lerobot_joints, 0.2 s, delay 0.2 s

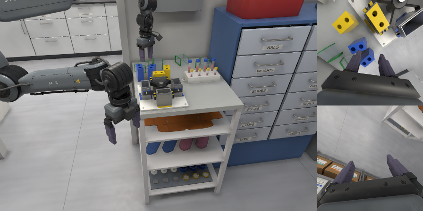R joints 20 -7 -42 82 36 -104 6, 463 14 175, 0 0 -100, 0 100 0, 94. L joints 35 110 -107 125 -21 -16 -89, 77 507 165, -1 0 -100, 1 -100 0, 51. Torso joints 652. Base. Camera 915 -310 679, -54 60 -59, 74 67 -1
{"right_j1.pos": 20.2, "right_j2.pos": -7.0, "right_j3.pos": -41.6, "right_j4.pos": 81.7, "right_j5.pos": 36.1, "right_j6.pos": -104.2, "right_j7.pos": 6.1, "right_grip.pos": 100, "left_j1.pos": 35.2, "left_j2.pos": 110.1, "left_j3.pos": -106.7, "left_j4.pos": 124.9, "left_j5.pos": -20.8, "left_j6.pos": -16.5, "left_j7.pos": -89.4, "left_grip.pos": 55, "t1.pos": 651.8, "forward.pos": 0.0, "left.pos": 0.0, "turn_left.pos": 0.0}

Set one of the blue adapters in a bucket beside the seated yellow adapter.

{"right_j1.pos": 20.3, "right_j2.pos": -7.0, "right_j3.pos": -41.6, "right_j4.pos": 81.8, "right_j5.pos": 36.1, "right_j6.pos": -104.2, "right_j7.pos": 6.1, "right_grip.pos": 100, "left_j1.pos": 27.8, "left_j2.pos": 106.9, "left_j3.pos": -115.2, "left_j4.pos": 121.4, "left_j5.pos": -4.3, "left_j6.pos": -16.4, "left_j7.pos": -125.4, "left_grip.pos": 55, "t1.pos": 652.0, "forward.pos": -0.1, "left.pos": -0.3, "turn_left.pos": 0.0}
